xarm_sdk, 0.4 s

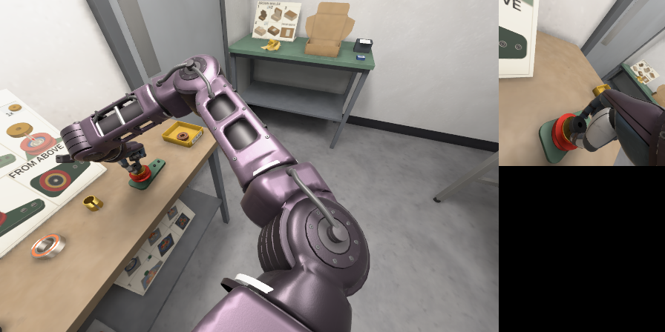R 583 -211 66, 0 1 -100, 61 -79 0, 13, tips 11 22 104, 12 57 105, 5 38 52, -9 35 47, -18 35 43. Base. Camera 91 -70 477, 34 -58 -74, -86 -51 0
arm.set_servo_cartesian([582.9, -211.1, 65.9, -179.9, -0.5, 37.7])
arm.set_gripper_position(139)
arm.move_thumb(10.5, 21.8, 104.3)
arm.move_index(12.2, 57.4, 105.3)
arm.move_middle(5.2, 37.8, 52.4)
arm.move_ring(-8.9, 35.3, 47.0)
arm.move_little(-18.4, 35.2, 42.6)
base.move(0.0, 0.0, 0.0)

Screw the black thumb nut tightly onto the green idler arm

arm.set_servo_cartesian([583.1, -212.7, 65.6, -179.9, 0.0, 33.9])
arm.set_gripper_position(0)
arm.move_thumb(13.4, 33.9, 101.5)
arm.move_index(14.3, 44.6, 102.2)
arm.move_middle(5.2, 37.3, 52.7)
arm.move_ring(-8.9, 36.3, 47.0)
arm.move_little(-18.1, 35.2, 42.5)
base.move(0.0, 0.2, 0.0)
